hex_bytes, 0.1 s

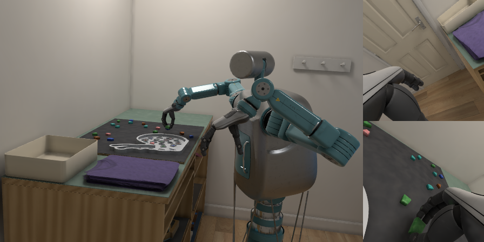R -50 492 2174, 0 100 1, -72 0 70, 27, tips 15 25 124, 24 67 125, 7 67 125. L 144 326 1125, 0 100 0, 99 0 16, 96, tips 15 12 123, 21 -106 124, 4 -106 125. Base. Camera 1406, 1 21 98, 100 -5 0

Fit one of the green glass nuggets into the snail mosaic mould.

8B879B79B7FF81B62FE087FF80D80A800800800800800800800800800800800800000800800800800800800800800800800800800
